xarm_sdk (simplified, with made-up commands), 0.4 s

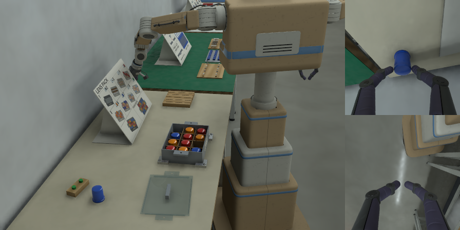R 249 -321 96, 0 1 -100, 21 98 1, 8, tips 0 -13 146, 0 12 146. L 391 660 52, 22 35 -91, -84 54 1, 40, tips 0 29 146, 0 -28 147. Base. Camera -1675 584 933, 88 -7 -46, -10 -99 -4
right.set_servo_cartesian([249.5, -321.1, 96.0, 179.6, -0.1, 167.8])
right.set_gripper_position(56)
right.move_thumb(0.0, -13.0, 146.3)
right.move_index(0.0, 11.8, 146.4)
left.set_servo_cartesian([391.2, 660.2, 52.1, 179.7, 24.0, -122.8])
left.set_gripper_position(270)
left.move_thumb(0.0, 28.5, 146.1)
left.move_index(0.0, -28.2, 146.7)
base.move(0.0, 0.0, 0.0)

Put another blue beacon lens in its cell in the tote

right.set_servo_cartesian([249.4, -321.0, 96.0, 179.5, 0.0, 167.8])
right.set_gripper_position(57)
right.move_index(0.0, 11.6, 146.5)
left.set_servo_cartesian([391.4, 660.8, 55.5, 179.7, 24.0, -122.8])
left.set_gripper_position(151)
left.move_thumb(0.0, 25.6, 145.4)
left.move_index(0.0, -23.3, 146.7)
